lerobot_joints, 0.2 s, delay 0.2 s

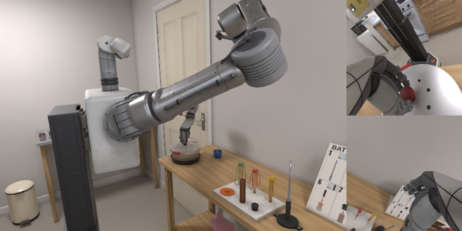R joints 103 68 -55 98 -94 97 -127, 569 -178 571, 0 0 -100, 100 0 0, 104, tips 9 -10 133, 25 112 135, 7 113 135, -11 113 131. L joints 50 71 -54 83 117 -99 -114, 536 459 132, 0 0 -100, 72 69 0, 26, tips 15 -30 133, 25 -73 134, 6 -72 134, -11 -46 60. Torso joints 825. Base. Camera -21 -924 643, 32 92 -22, 94 -34 -5
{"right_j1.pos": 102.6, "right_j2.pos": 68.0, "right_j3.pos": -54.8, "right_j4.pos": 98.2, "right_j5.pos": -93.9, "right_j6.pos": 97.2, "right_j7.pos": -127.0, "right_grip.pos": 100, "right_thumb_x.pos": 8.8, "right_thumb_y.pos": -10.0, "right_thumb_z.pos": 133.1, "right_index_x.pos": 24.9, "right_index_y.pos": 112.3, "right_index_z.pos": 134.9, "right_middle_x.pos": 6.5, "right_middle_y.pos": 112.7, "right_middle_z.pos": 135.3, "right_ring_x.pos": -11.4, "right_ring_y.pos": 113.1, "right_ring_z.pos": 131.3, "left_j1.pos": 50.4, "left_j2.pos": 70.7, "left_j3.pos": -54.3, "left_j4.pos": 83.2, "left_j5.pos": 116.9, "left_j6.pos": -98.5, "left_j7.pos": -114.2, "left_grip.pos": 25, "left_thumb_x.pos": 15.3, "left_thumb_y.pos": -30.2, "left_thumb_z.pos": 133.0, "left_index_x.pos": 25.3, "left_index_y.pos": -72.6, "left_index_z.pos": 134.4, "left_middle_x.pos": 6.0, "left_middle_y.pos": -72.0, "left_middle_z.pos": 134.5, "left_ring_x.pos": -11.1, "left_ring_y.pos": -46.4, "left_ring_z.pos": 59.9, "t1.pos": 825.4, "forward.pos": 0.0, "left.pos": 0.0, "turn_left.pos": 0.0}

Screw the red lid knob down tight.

{"right_j1.pos": 102.5, "right_j2.pos": 68.0, "right_j3.pos": -54.8, "right_j4.pos": 98.2, "right_j5.pos": -93.9, "right_j6.pos": 97.2, "right_j7.pos": -127.0, "right_grip.pos": 100, "right_thumb_x.pos": 8.8, "right_thumb_y.pos": -9.9, "right_thumb_z.pos": 133.1, "right_index_x.pos": 24.9, "right_index_y.pos": 112.2, "right_index_z.pos": 134.9, "right_middle_x.pos": 6.5, "right_middle_y.pos": 112.7, "right_middle_z.pos": 135.4, "right_ring_x.pos": -11.4, "right_ring_y.pos": 113.0, "right_ring_z.pos": 131.4, "left_j1.pos": 50.3, "left_j2.pos": 70.8, "left_j3.pos": -54.2, "left_j4.pos": 83.2, "left_j5.pos": 117.1, "left_j6.pos": -98.4, "left_j7.pos": -113.9, "left_grip.pos": 30, "left_thumb_x.pos": 15.0, "left_thumb_y.pos": -27.3, "left_thumb_z.pos": 132.7, "left_index_x.pos": 25.6, "left_index_y.pos": -76.3, "left_index_z.pos": 134.6, "left_middle_x.pos": 5.9, "left_middle_y.pos": -75.2, "left_middle_z.pos": 134.7, "left_ring_x.pos": -11.1, "left_ring_y.pos": -46.3, "left_ring_z.pos": 60.2, "t1.pos": 825.5, "forward.pos": 0.0, "left.pos": 0.0, "turn_left.pos": 0.0}
